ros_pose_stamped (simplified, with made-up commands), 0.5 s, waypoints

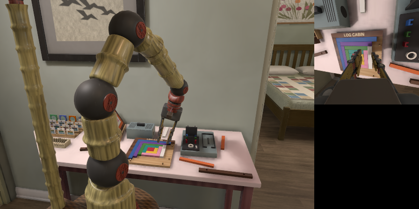R 468 2 74, -7 24 -97, 24 -94 -25, 33. Base. Camera -419 -391 596, 85 41 -33, 43 -90 -1
pose: {position: {x: 0.4677, y: 0.0015, z: 0.0738}, orientation: {x: -0.984, y: -0.126, z: 0.018, w: 0.125}}
gripper: {position: 0.0331}
base: {forward: 0.0000, left: 0.0000, turn_left: 0.000}

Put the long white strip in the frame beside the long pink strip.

pose: {position: {x: 0.6587, y: 0.0738, z: 0.0646}, orientation: {x: -0.993, y: -0.115, z: 0.003, w: 0.021}}
gripper: {position: 0.0301}
base: {forward: 0.0002, left: 0.0000, turn_left: 0.000}
